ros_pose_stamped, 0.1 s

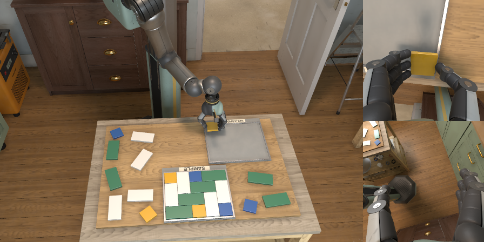R 316 -376 1332, 40 46 -80, 74 -67 -1, 126, tips 0 -75 145, 23 74 147, 0 74 147, -23 74 147. L -60 541 906, -4 6 -100, 87 -48 -6, 45, tips 0 32 144, 23 -31 146, 0 -31 146, -23 -31 147. Base. Camera 596 1315 2063, -36 -56 -75, -84 54 0
right_pose: {position: {x: 0.3155, y: -0.3761, z: 1.3321}, orientation: {x: -0.866, y: -0.385, z: -0.290, w: 0.135}}
right_gripper: {position: 0.1261}
right_thumb: {thumb_x: 0.0000, thumb_y: -0.0753, thumb_z: 0.1451}
right_index: {index_x: 0.0230, index_y: 0.0736, index_z: 0.1467}
right_middle: {middle_x: 0.0000, middle_y: 0.0736, middle_z: 0.1467}
right_ring: {ring_x: -0.0230, ring_y: 0.0736, ring_z: 0.1467}
left_pose: {position: {x: -0.0596, y: 0.5409, z: 0.9062}, orientation: {x: -0.861, y: -0.508, z: 0.000, w: 0.037}}
left_gripper: {position: 0.0451}
left_thumb: {thumb_x: 0.0000, thumb_y: 0.0315, thumb_z: 0.1444}
left_index: {index_x: 0.0230, index_y: -0.0312, index_z: 0.1465}
left_middle: {middle_x: 0.0000, middle_y: -0.0313, middle_z: 0.1465}
left_ring: {ring_x: -0.0230, ring_y: -0.0312, ring_z: 0.1466}
base: {forward: 0.0000, left: 0.0000, turn_left: 0.000}

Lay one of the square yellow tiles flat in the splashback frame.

right_pose: {position: {x: 0.3156, y: -0.3756, z: 1.3322}, orientation: {x: -0.866, y: -0.385, z: -0.289, w: 0.134}}
left_pose: {position: {x: -0.0659, y: 0.5363, z: 0.8993}, orientation: {x: -0.860, y: -0.509, z: 0.005, w: 0.012}}
left_gripper: {position: 0.0305}
left_thumb: {thumb_x: 0.0000, thumb_y: 0.0206, thumb_z: 0.1420}
left_index: {index_x: 0.0230, index_y: -0.0260, index_z: 0.1459}
left_middle: {middle_x: 0.0000, middle_y: -0.0261, middle_z: 0.1459}
left_ring: {ring_x: -0.0230, ring_y: -0.0247, ring_z: 0.1454}
